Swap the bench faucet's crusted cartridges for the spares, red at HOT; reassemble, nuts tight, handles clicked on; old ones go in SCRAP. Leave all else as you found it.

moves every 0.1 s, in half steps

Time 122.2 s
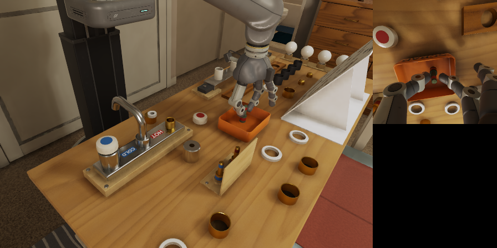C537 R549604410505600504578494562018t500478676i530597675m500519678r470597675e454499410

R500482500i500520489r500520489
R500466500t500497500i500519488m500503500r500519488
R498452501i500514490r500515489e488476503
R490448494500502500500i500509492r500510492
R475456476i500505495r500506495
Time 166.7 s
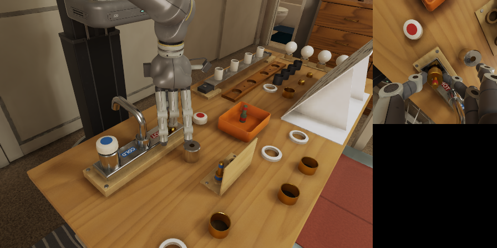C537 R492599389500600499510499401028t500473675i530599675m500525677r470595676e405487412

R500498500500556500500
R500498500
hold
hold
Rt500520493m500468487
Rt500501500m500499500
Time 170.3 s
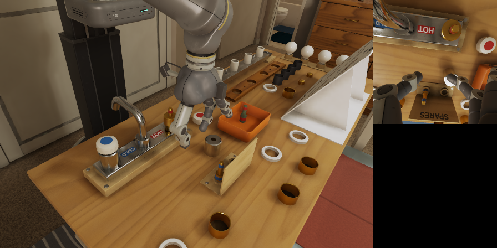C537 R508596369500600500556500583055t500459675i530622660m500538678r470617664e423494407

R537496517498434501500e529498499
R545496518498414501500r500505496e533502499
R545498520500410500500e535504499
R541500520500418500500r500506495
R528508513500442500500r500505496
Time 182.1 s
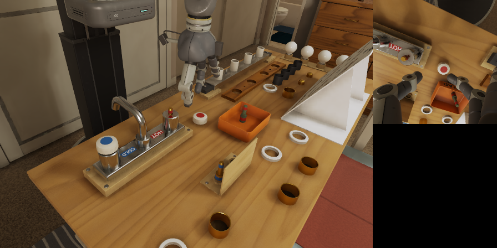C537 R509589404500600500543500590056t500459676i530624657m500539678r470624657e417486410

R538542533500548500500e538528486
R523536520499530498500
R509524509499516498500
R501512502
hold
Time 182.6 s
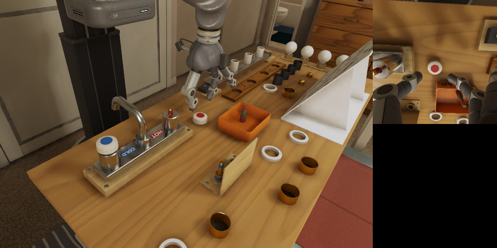C537 R514597409500600499566501575056t500459676i530623658m500539678r470624657e423491408

hold
R498504501
R498518501
R498536501
R500554500
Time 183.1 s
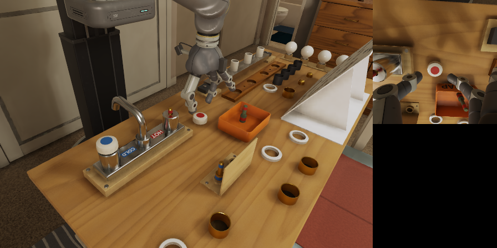C537 R514601409500600500565500576056t500459676i530623658m500539678r470624657e423493407

R500562500t500504500m500496500e508538489
R500550500t500512500m500488500
R498532501m500488500
R498514501t500501500m500499500
Rt500509497i500499500m500484495r500497502
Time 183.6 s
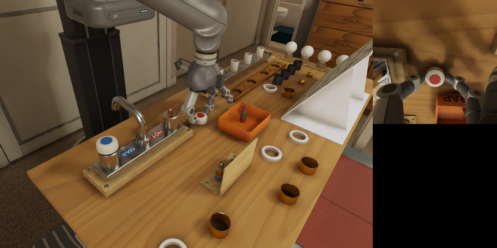C537 R514611409500600500565500576041t500467676i530623658m500532678r470624657e425499406

R500506500t500524491i500496503m500461483r500493506
Rt500538483i500494505m500444468r500492506
Rt500538483i500494505r500492506
Rt500540482i500495504m500445468r500492506
Rt500539482i500496503r500492505
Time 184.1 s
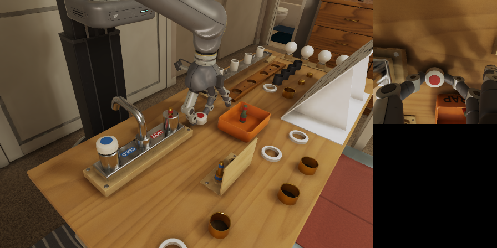C537 R514611409500600499565501576037t500468675i530613667m500529677r470614665e425500406

Ri500496503r500492505
R500500500r500492505
R500490500r500492505
R499472498i500498501r500492505
R495446494r500492504e482466509
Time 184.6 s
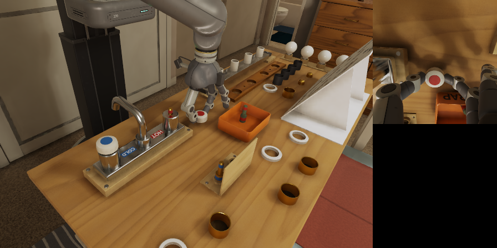C537 R514608409500600499565500576037t500468675i530608670m500529677r470601673e425497406

R485424487e469454515
R465414470i500497502r500496502e452446521
R448412456e440444527
R435424445503502501500e434450530
R431444440e438462528
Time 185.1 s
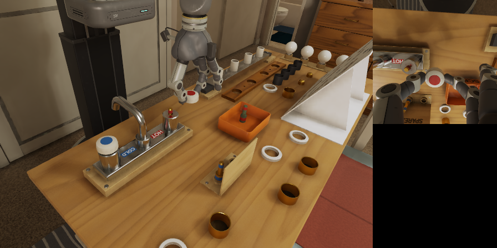C537 R503585399500600500566500576037t500468675i530605672m500529677r470595676e410484412

R438470446i500501499r500499500e448478521
R450494456e462492514
R469512473i500500499e480502505
R488518488i500497501
R498514496i500495502
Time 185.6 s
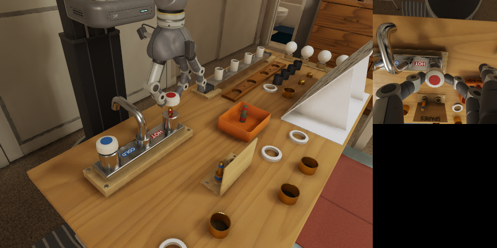C537 R491583389500600501566499575037t500468675i530604672m500529677r470594676e402483415

Ri500494503
Ri500494503
Ri500494503
R500504500
R498510501
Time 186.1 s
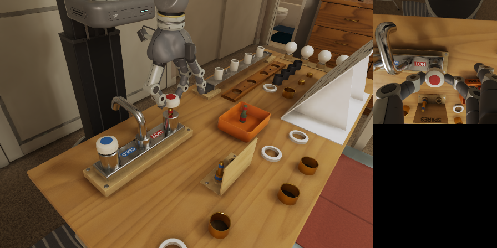C537 R491584389500600500566500575037t500468675i530595676m500529677r470594676e402483414

R498518501
R500522500
R500522500
R500522500
R500524500
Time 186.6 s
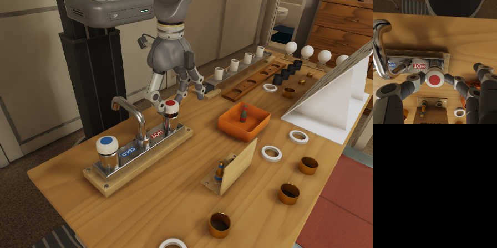C537 R491589389500600500566500575037t500468675i530595677m500529677r470594676e402485413

R500524500
R500524500e497514495
R500528500e499516494
R500532500500500500500e499518494
Re500514496
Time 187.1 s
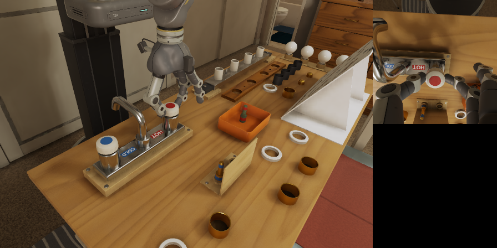C537 R491591389500600499566501575037t500469674i530595677m500530676r470594676e402487412

hold
hold
hold
R502520499
R502510499
R502502499
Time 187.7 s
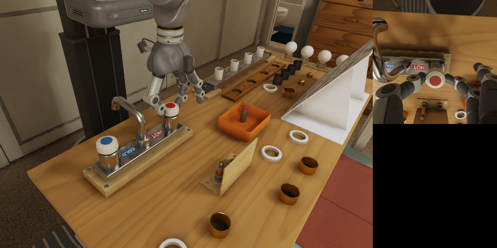C537 R491591389500600499566501575037t500470674i530595677m500530677r470594676e402486413

R502496499
R503496501
hold
R502496499
hold
Rt500529489m500454479
Rt500510497m500483495
R502496499500502500500t500499500m500501500
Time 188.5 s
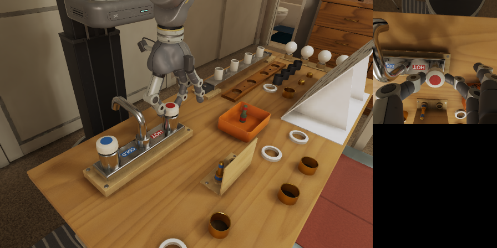C537 R491591389500600500566500575038t500469674i530595677m500531678r470594676e403486413

Rt500498500m500502500
Rt500497500m500502500
Rt500497500m500503500
Rt500493501i500515492m500506500r500514492
R498490501i500519489r500520489
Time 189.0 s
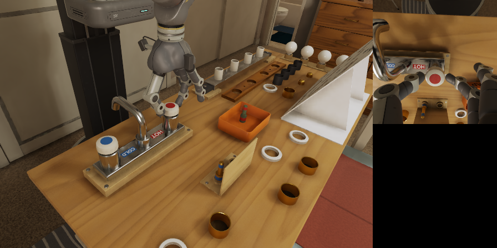C537 R491590389500600500567501575048t500464674i530598675m500536678r470597675e403485413

R498476501t500495501i500519489r500520488
R497464499500516500500i500516489r500514491e489484510
R496460495500536500500i500511491r500511491
R490466489502562499500r500508494
R485478483500582500500i500505496e486490509
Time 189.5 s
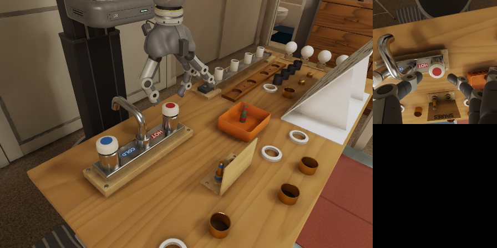C537 R490580388500600500585500553056t500459675i530620661m500539678r470622659e400481416

R484486481500590500500i500503497r500503498e487496506
R484490481500592500500e487496506
R482492482500592500500i500505496e489496505
R483494484500592500500i500505496e489496505
R485494483500592500500e492496506
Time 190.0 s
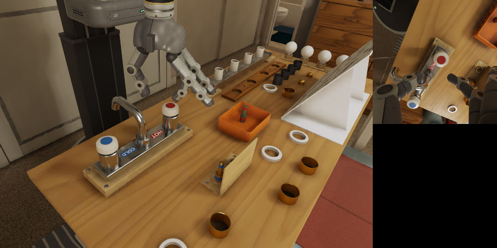C537 R485577382500600500594500467056t500459675i530622660m500539678r470623658e397480417

R485496483500592500500i500503497e492496506
R485496483500592500500e491498504
R484496481500592500500e491498504
R484496481500592500500e491498504
R482498482500592500500e491498504
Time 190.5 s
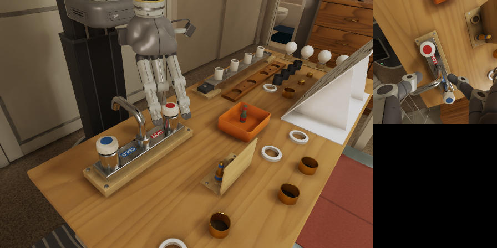C537 R481575377500600500532500405056t500459675i530624657m500539678r470623658e395480418

R481498480500592500500e491498504
R481498478500592500500e491498504
R480498477498594501500e491498504
R476498474498590501500e491500504
R466498463499562498500
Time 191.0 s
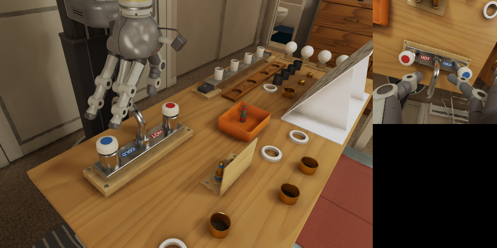C537 R475574371500600500446500416056t500459675i530625657m500539678r470623658e393480419

R455502449499532498500
R441512433500512500500
R436524427e488522495
R449542440e488532490
R463558460e493538486
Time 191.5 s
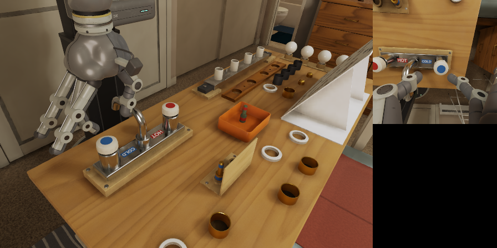C537 R460579354500600501434501425056t500459675i530625657m500539678r470623658e390485418

R484562481498500501500e497532488
R497558495t500504500m500496500e499528489
R500542500t500511500m500488500e499520494
R501528502t500511500e498512496
R501512502t500503500m500498500
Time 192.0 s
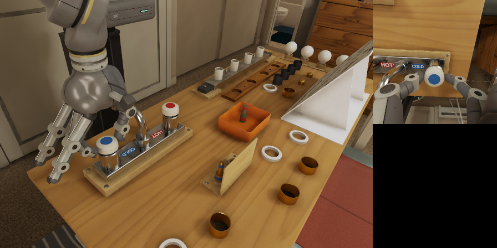C537 R458591351500600500434500425042t500466676i530625657m500531678r470623658e389493415

Rt500508498i500497502m500486496r500499500
Rt500524491i500493506m500463484r500497503
Rt500537483i500492506m500446469r500494505
Rt500538483i500492506m500447469r500493505
Rt500540482i500492506m500445468r500492506
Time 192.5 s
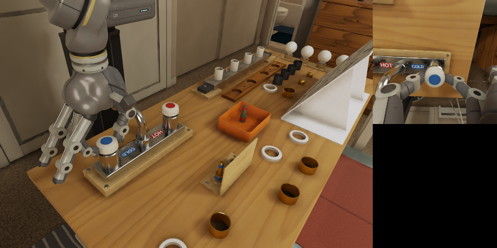C537 R458592352500600500434500425038t500468675i530616663m500529677r470616664e389493415

Ri500492505r500492506
Rt500539483i500492505r500492505
Ri500492505r500494504
R501492497i500492505
R501480497i500492504r500496502
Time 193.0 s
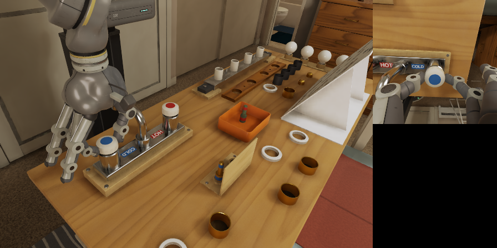C537 R458592352500600500434500425037t500468675i530605671m500529677r470606671e389493415

R502466499500496500500i500492504r500497501
R504458498500490500500i500493504r500498501
R520466499500486500500r500496502
R542482500500480500500
R574508497500466500500e550514476
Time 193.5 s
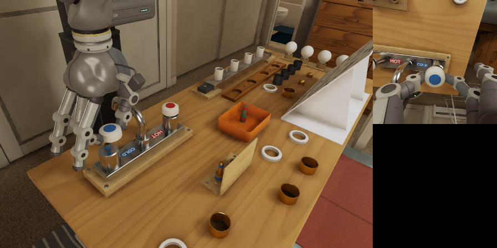C537 R463583351500600500443500418037t500468675i530595676m500529677r470600674e393488415

R597532498500454500500r500497501e567532465
R603556497500446500500e577542462
R596570496500444500500r500497501e577546467
R574580497498448501500r500497501e563550474
R553586499497456499500e546552480
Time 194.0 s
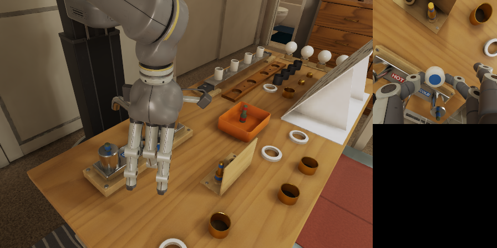C537 R488598351499600500489500401037t500468675i530595677m500529677r470596676e413500406

R529576499499470498500e525546488
R508560498499484498500e507538492
R500540500497494499500
R498524501497498499500t500530488m500456479
R498512501500498500500t500510497m500483495
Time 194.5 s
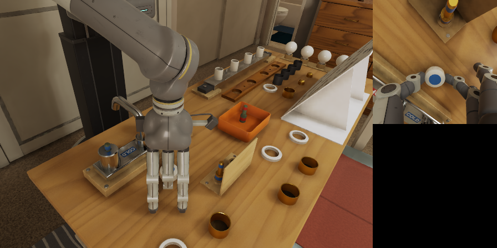C537 R492612351500600500505500400038t500468675i530595677m500529677r470595676e417509404

Rt500499500m500500501
R500502500t500498500m500501500
Rt500497500m500502500
hold
Rm500501500
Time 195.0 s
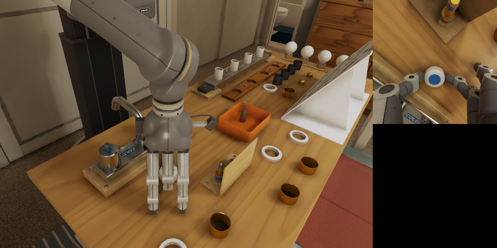C537 R492612351500600500505500400045t500464675i530595677m500532677r470595676e417509404

hold
R500500500
R500488500m500502500
R500470500500502500500t500497500i500504498m500505500r500504498
R494442501500512500500t500496500i500517491m500505500r500515492
R485418501500526500500t500496501i500522486r500520489e477450513
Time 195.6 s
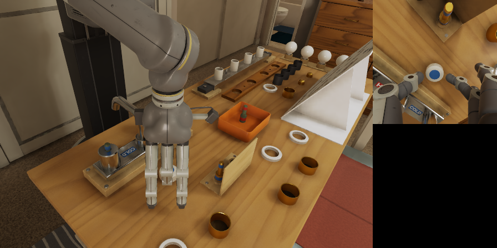C537 R492605350500600500501500400051t500462675i530600674m500536677r470600674e416504405

R456412501500540500500t500497501i500520486m500502501r500519488e454446520
R426420503500550500500i500513490m500502501r500515489
R404434504502554499500i500509493r500510492
R396454506502554499500
R406474503502546499500i500503498r500503497e431476531
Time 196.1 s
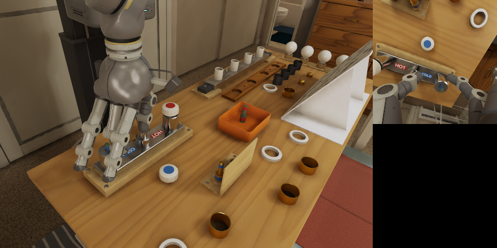C537 R471585351500600499456499410056t500459676i530623658m500539678r470623659e398490413

R421494503503536501500e445492524
R449520500503526501500i500501499
R476540501501518502500
R494556501501514502500
R498562501500510500500t500504500m500495500
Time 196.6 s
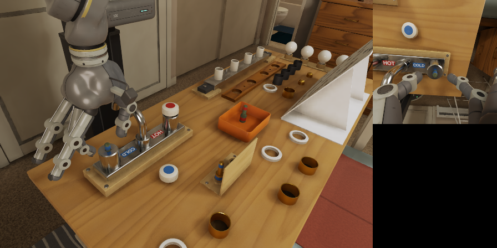C537 R459591352500600500435500424056t500459676i530625657m500539678r470624657e390492415

R499548498t500507500m500493500
R500530500t500504500i500498501m500494499r500499501e499520494
R503514501t500502500i500500501m500497500r500501500
Rt500505500m500495500
hold
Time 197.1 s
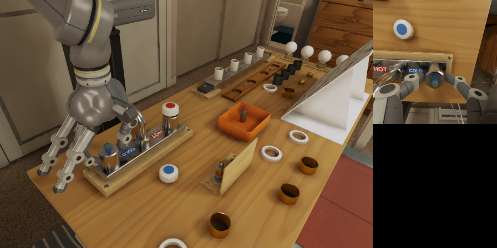C537 R459598351500600500434500425044t500465676i530624657m500532678r470625656e389497414

Rt500505500i500501500m500496500
Rt500503499i500499501m500494498r500498502
Rt500507498i500493506m500486496r500495505
Rt500511497m500481494r500492506
Ri500492506r500492507
R500498500t500512497i500492506m500482495r500492506
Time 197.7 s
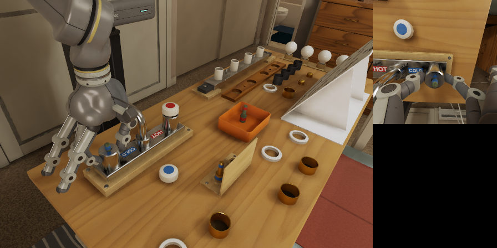C537 R459598351500600500434500425039t500467676i530618663m500530678r470618663e389497414

R500486500i500492506r500492506
R500470500i500492505r500492505
R500446500i500492505r500498501
R498426501i500492505e499456516
R495428504i500492505e497460517
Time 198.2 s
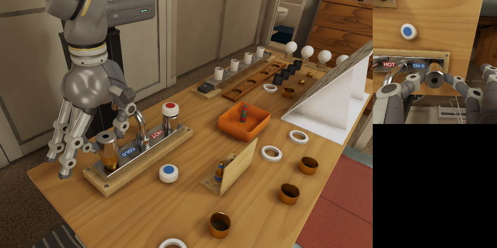C537 R459586351500600499434500425039t500467676i530605671m500530678r470603673e389490416

R489446510i500492504r500505497e491466518
R471478523e470476526
R449512541i500496502e450490531
R434548552i500496502e437506535
R432574553e438518532
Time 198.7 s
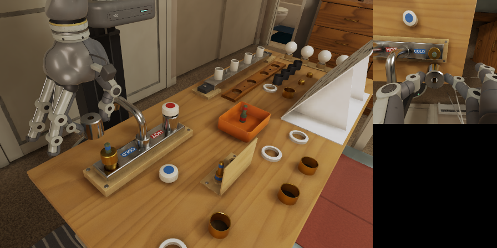C537 R448584359500600499434500425039t500467676i530597676m500530678r470608670e379485424

R446590544e450532520
R461590530e468538507
R481578516e485536496
R494560505e496530491
R499540503e501518493
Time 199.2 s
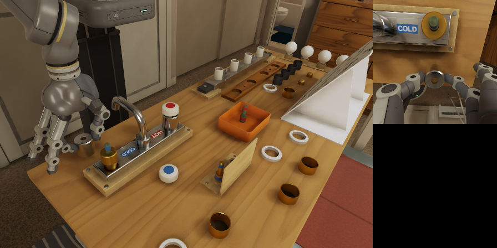C537 R439605367500600500434500425039t500467676i530594677m500530678r470608670e371495425

R500526500t500509497m500486496e502512495
R500512500t500503499m500495499
Rt500499500m500501500
R500504500500498500500t500498500m500502500
Rt500497500m500503500
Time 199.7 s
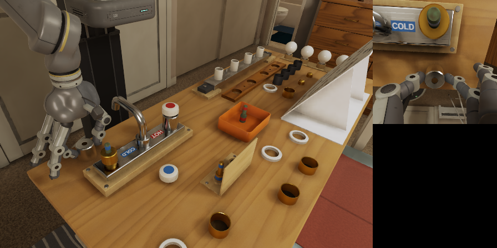C537 R439608367500600500434500425042t500466676i530594677m500531678r470608670e371497424

Rt500496500m500503500
hold
R501498502t500499500i500514493m500502500r500507495
R500488500i500517491
R500474500500504500500i500521487m500501500r500506495
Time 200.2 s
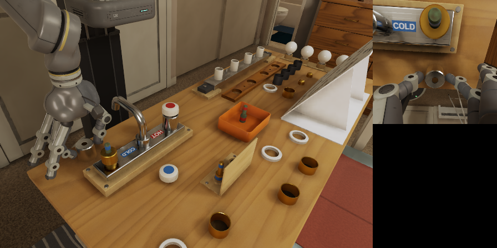C537 R439607367500600500435500424049t500462676i530605671m500535678r470613667e371496425

R502454499500526500500i500517488r500506495
R505436497500550500500e500466513
R516432488500568500500i500507494r500508494e509474505
R527438478500582500500i500504496r500505496e522476494
R538450473502588499500r500505496e532482484
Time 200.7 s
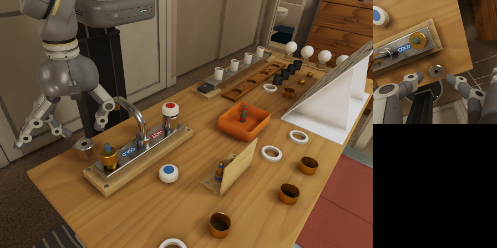C537 R442591364500600499406500466049t500462676i530623659m500535678r470617664e373489426

R542460468500590500500r500505496e539488479
R545470465500588500500e543494475
R548476461500588500500r500505496e546500471
R548492461500582500500r500504496e545510469
R544510467500574500500e541518471
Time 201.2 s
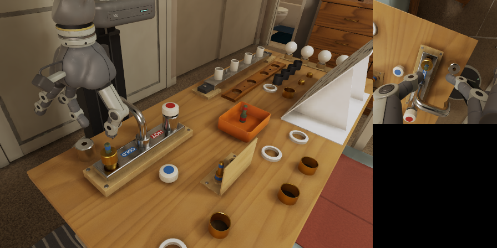C537 R455583354500600500413500549049t500462676i530624657m500535678r470622660e385489419

R528534480500566500500r500504496e525524479
R512552492498558501500e506538484
R502552499498536501500e480576487
R499542498497514499500e467600492
R497536499497506499500t500501500m500498500r500503497e475592494
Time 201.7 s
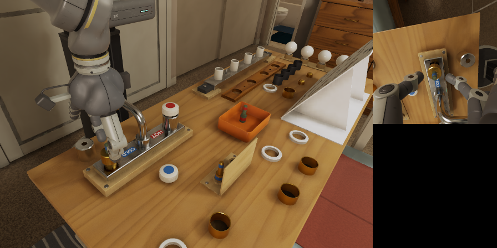C537 R459593351500600500441500581049t500462676i530624657m500535678r470622660e385506414

R500530500500504500500t500510500m500490500e489560496
R500524500500502500500t500512500m500488500
R500514500t500512500m500488500
Rt500505498i500499501m500492497r500503497
Rt500517493i500495504m500472487r500501499
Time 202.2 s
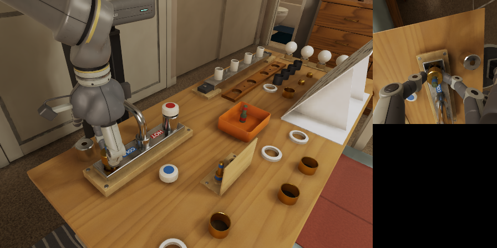C537 R459598351500600500443500582032t500471676i530624657m500526679r470620661e383514413

Rt500531485i500493506m500453473r500498502
Rt500537481i500492506m500446466r500495504
Ri500492506m500447467r500493505
R500500500t500538481i500492506m500445466r500493505
Ri500492505r500493505
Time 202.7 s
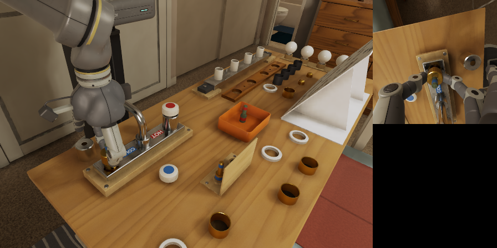C537 R459599351500600500443500582028t500473675i530613666m500525677r470612667e384514413

Rt500537482i500492505r500493505
Ri500492505
Ri500492505r500499501
R500498500i500492504r500501499
Ri500492504
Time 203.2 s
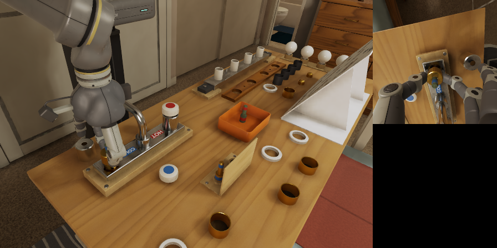C537 R459599351500600500443500582028t500473675i530601673m500525677r470606672e384514413

hold
hold
R500498500499458498500e503476501
R500498500499416498500e511438504
R500498500498404501500e525418501
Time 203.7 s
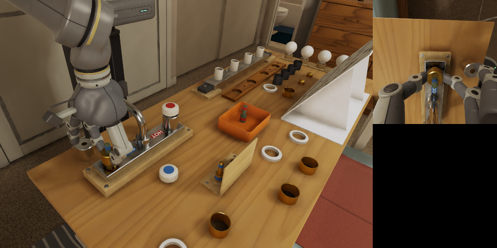C537 R459599351500600500420500560028t500473675i530596676m500525677r470603673e385508413

R500498500498406501500e526426503
R500498500499406498500
R500498500499406498500
R500498500500408500500
R500498500500408500500e501492502
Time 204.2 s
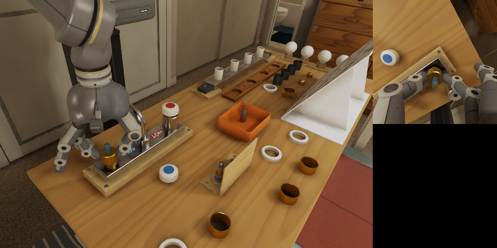C537 R459598351499600500404499473028t500473675i530596676m500525677r470603673e390497414

R500498500502406499500
R500498500502406499500e499494503
R500498500499406498500
R500498500499406498500e496498502
R500500500500406500500
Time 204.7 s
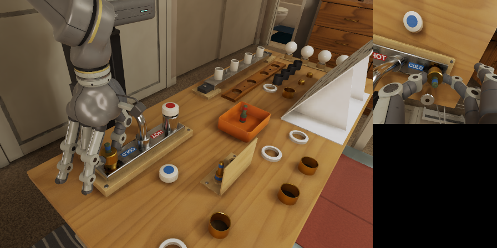C537 R459598351500600499463499407028t500473675i530596676m500525677r470603673e390496414

R500498500500408500500e503492501
R500498500500408500500e502496499
R500500500503408501500
R500500500503406501500e504496500
R501500502500406500500
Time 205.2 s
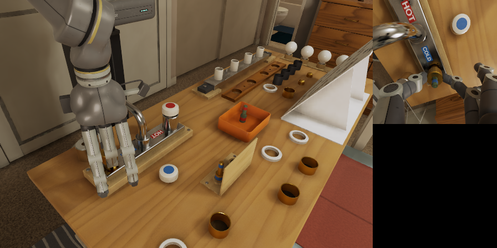C537 R459598351500600500550500413028t500473675i530596676m500525677r470603673e390495414

R501500502500406500500e501494502
R500500500501406502500
R500500500501406502500e502500499
R501500502501408502500
R501500502501416502500t500527489i500499500m500459480r500504498
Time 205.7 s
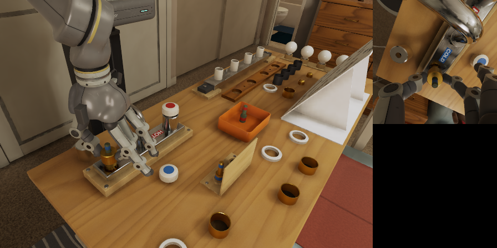C537 R459598351500600499597500477028t500473675i530596676m500525677r470603673e390495414

R501498502501452502500t500508497i500499500m500487496r500501499
R501498502500486500500t500499500i500501500m500501500r500499500
Rt500498500i500501500m500502500r500499501
R500498500500510500500t500497500m500503500r500496502
R500500500501546502500t500497500m500502500e498502501
